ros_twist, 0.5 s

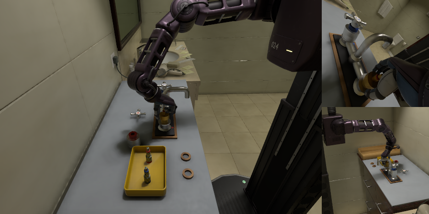R 456 -93 913, 0 1 -100, -90 -43 0, 46, tips 12 10 104, 20 69 105, 6 69 105, -8 34 55, -18 33 50. Base. Camera 504 477 1321, -5 -84 -54, -100 8 -3

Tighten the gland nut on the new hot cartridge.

twist: {linear: {x: -0.001, y: 0.000, z: 0.001}, angular: {x: 0.00, y: 0.02, z: 1.96}}
gripper: {position: 0.047}
thumb: {thumb_x: 0.000, thumb_y: 0.000, thumb_z: 0.000}
index: {index_x: 0.000, index_y: 0.000, index_z: 0.000}
middle: {middle_x: 0.000, middle_y: 0.000, middle_z: 0.000}
ring: {ring_x: 0.000, ring_y: 0.000, ring_z: 0.000}
little: {little_x: 0.000, little_y: 0.000, little_z: 0.000}
cmd_vel: {linear: {x: 0.000, y: 0.000}, angular: {z: 0.000}}
